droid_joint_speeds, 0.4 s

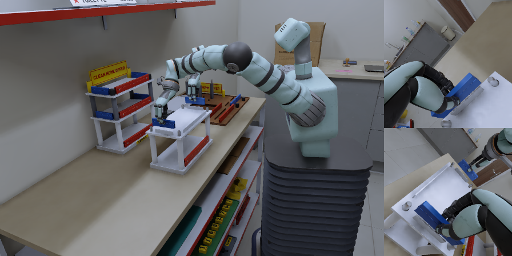R joints 95 48 -53 92 127 -87 18, 511 -21 1100, 0 0 -100, 27 96 0, 6, tips 13 30 105, 18 48 106, 3 49 105. L joints 138 47 -129 80 138 -107 151, 586 248 1099, 0 4 -100, -26 -96 -4, 6, tips 13 -30 104, 18 -48 105, 3 -48 105. Torso joints 213. Base. Camera 274 1212 1507, 19 -90 -40, -98 -18 -5

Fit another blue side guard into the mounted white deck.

[0.00, 0.00, 0.00, 0.00, 0.00, 0.00, 0.00, 1.00, 0.000, 0.000, 0.000, 0.000, 0.000, 0.000, 0.000, 0.000, 0.000, -0.02, 0.00, 0.01, -0.02, -0.01, 0.02, -0.01, 1.00, 0.000, 0.000, 0.000, 0.000, 0.000, 0.000, 0.000, 0.000, 0.000, 0.000, 0.000, 0.000, 0.000]
